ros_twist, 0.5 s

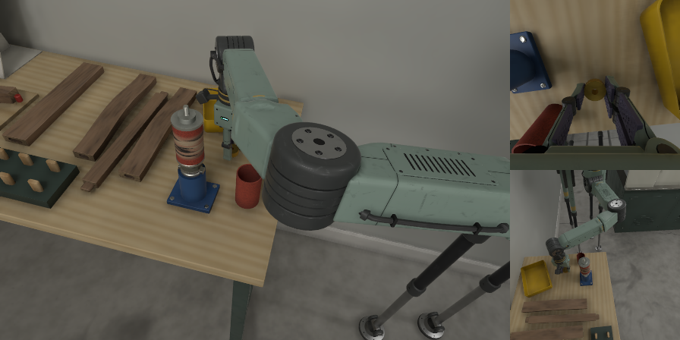R 647 -374 49, 0 1 -100, -46 -89 0, 33. Base. Camera 691 218 625, -12 -66 -74, -99 10 8

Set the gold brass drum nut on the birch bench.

twist: {linear: {x: 0.000, y: 0.001, z: -0.051}, angular: {x: 0.00, y: 0.00, z: 0.00}}
gripper: {position: 0.000}
cmd_vel: {linear: {x: 0.000, y: 0.000}, angular: {z: 0.000}}
